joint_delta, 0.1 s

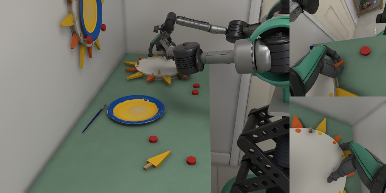R joints 72 31 -45 64 40 -80 32, 684 -275 37, -18 3 -98, 95 -24 -18, 96, tips 15 -12 123, 23 114 120, 6 107 125, -10 40 66, -22 39 60. L joints 88 1 -86 56 116 -74 -76, 483 -135 19, -4 -3 -100, 56 83 -5, 7, tips 22 -34 122, 23 -56 125, 7 -58 123, -10 -42 56, -22 -42 51. Torso joints 192. Base. Camera 18 1131 603, 42 -78 -46, -89 -46 -3

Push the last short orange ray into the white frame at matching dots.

R493503500511508495497497t500500500i502472508m500499500r500500500l500500499 L503475506450500493479493t499466482i496520490m498517490r500500500l500500500 B500500500
